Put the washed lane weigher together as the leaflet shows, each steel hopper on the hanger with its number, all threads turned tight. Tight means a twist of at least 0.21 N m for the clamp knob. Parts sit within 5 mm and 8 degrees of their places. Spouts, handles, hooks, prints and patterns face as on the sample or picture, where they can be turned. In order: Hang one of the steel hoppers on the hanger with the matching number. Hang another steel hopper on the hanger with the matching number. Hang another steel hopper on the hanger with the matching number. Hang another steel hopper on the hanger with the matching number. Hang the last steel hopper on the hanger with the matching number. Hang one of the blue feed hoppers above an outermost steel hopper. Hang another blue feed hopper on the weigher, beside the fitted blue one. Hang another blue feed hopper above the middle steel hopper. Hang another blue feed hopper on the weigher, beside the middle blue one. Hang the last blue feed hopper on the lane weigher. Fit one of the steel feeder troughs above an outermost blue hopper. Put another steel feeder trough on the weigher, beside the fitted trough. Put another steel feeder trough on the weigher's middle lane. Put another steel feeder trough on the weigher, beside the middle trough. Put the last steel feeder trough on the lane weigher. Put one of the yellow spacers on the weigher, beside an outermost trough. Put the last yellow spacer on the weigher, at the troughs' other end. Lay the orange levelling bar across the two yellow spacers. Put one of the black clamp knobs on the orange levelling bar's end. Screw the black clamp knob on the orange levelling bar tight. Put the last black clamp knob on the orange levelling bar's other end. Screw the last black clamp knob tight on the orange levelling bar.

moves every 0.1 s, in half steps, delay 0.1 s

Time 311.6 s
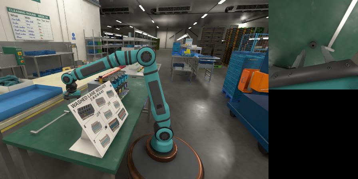C520 R388619471500600500404500470053

hold
R501508499
R503520497
R503544497
R503562497
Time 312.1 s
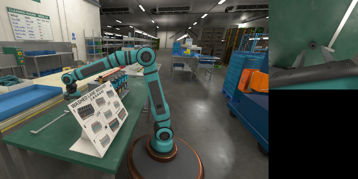C520 R388621471500600500404500470053

R504564499
R503552500
R503530500
hold
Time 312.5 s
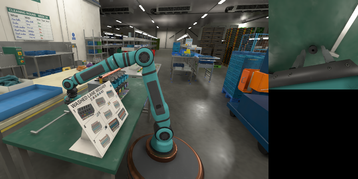C520 R388630471500600500404500470053

hold
R501498499500500500467
hold
hold
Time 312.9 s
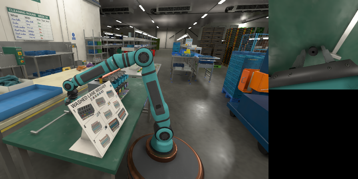C520 R388631471500600499404500470034

hold
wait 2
R501484499
R504466502500498500500
R511434515501488501500
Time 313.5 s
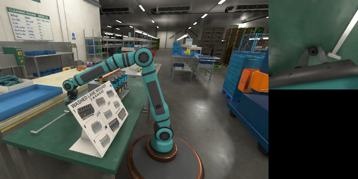C520 R388629471500600499405500470031

R520408534501474501500
R530388554500458500500
R538378571500446500500
R543376580500440500500
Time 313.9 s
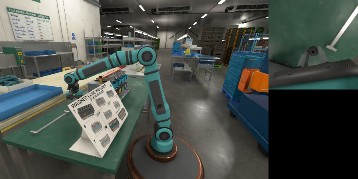C520 R391615477500600499411500454031

R545376586500436500500
R545376586500436500500
R545376586501434499500
R545376586501434499500
